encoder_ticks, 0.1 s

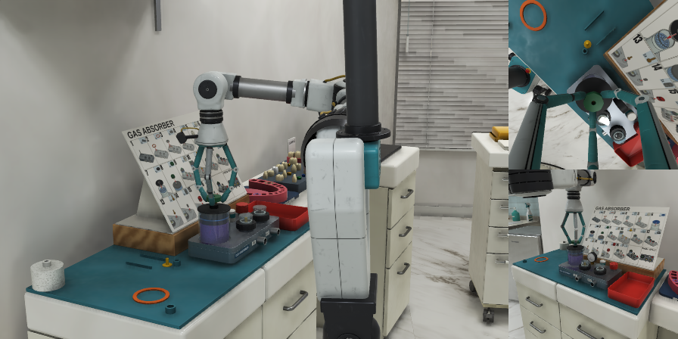R joints 52 95 -43 98 -86 96 -89, 391 -533 167, -1 0 -100, 6 -100 0, 33, tips 0 -23 199, 21 11 199, -19 10 200. Torso joints 324. Base. Camera -52 1100 665, 20 -95 -24, -98 -20 -1
2643,3131,1554,3158,1071,3137,1031,33,0,-23,199,21,11,199,-19,10,200,324,0,0,2048

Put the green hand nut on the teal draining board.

2638,3128,1562,3154,1069,3136,666,18,0,-10,195,8,0,194,2,5,193,324,0,0,2048
